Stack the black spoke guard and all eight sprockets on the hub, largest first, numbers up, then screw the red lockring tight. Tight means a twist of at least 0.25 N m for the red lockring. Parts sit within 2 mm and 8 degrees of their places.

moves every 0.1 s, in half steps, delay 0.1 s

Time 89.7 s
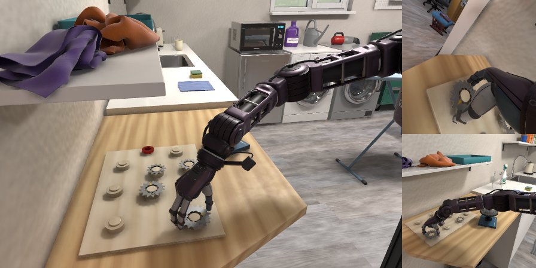C525 R494609365497600498423497436070t513498605i520581605m506580605r491534555l482533550e560551427

Ri500496501l501500498
Rr500500498l501501498
Rr500501498
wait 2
R502496499
R502492499
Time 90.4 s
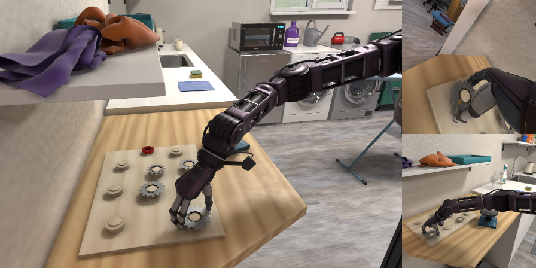C525 R494609365497600498423497436069t513499605i520580606m506580605r492534551l482534546e560551427

R502486499
R502482499
R502476499
R503470500
R503468500
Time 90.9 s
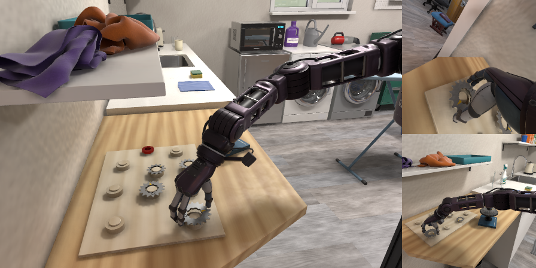C525 R494605365497600498423497436069t513498605i520580606m506580605r492534551l482534546e559549428

R503470500
R502480499
hold
hold
hold
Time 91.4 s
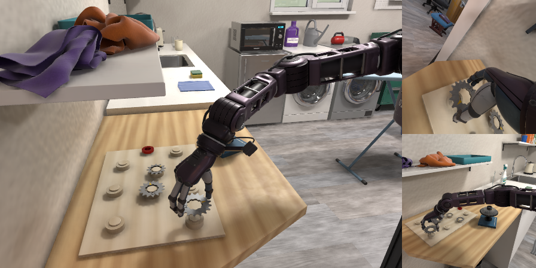C525 R494600365497600498423497436069t513498605i520580606m506580605r492534551l482534546e558547429

R508484519500498500500
R514466543
R520448572500496500500
R524438586499494498500e504464600
R528432594499492498500e513460604
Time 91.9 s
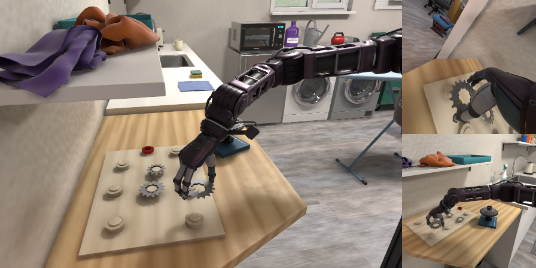C525 R497591377497600498425496434069t512498605i520580606m506580605r492534551l482534546e558542445

R528430594500492497500e520460600
R528432594500494497500e528464594
R529438595500494497500e532470590
R529446601499492498500t501505500r500501499l500500499e540472589
R531464607500492497500e547490588
